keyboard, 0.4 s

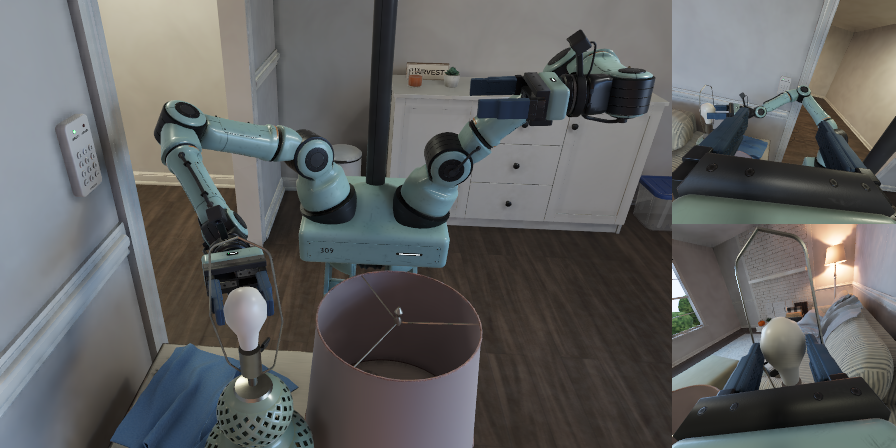R -125 461 558, 31 0 -95, -95 0 -31, 59. L 239 224 808, -99 7 11, 11 -6 99, 94. Camera 1511, 1 50 87, 100 -1 0

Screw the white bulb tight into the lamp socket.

R> d7 r1 w1 e31 x2
